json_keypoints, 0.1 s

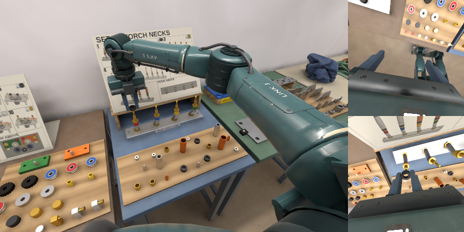R 583 -77 971, 0 0 -100, -2 -100 0, 23. L 314 364 1067, 0 0 -100, 0 -100 0, 110. Base. Head -24 41. Camera 106 -34 1315, 69 -31 -65, -41 -91 0
{"right": {"points": [583.0, -77.1, 1090.6, 583.7, -55.4, 970.7, 582.7, -98.5, 970.6]}, "left": {"points": [314.1, 363.6, 1186.9, 314.0, 298.6, 1066.9, 314.1, 428.6, 1067.0]}, "base": [0.0, 0.0, 0.000], "head": [-0.419, 0.714]}

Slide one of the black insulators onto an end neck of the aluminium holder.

{"right": {"points": [582.8, -77.1, 1086.5, 583.5, -60.3, 966.5, 582.7, -93.8, 966.5]}, "left": {"points": [314.1, 363.7, 1186.9, 314.0, 298.7, 1066.9, 314.0, 428.7, 1066.9]}, "base": [-0.1, -0.1, 0.000]}
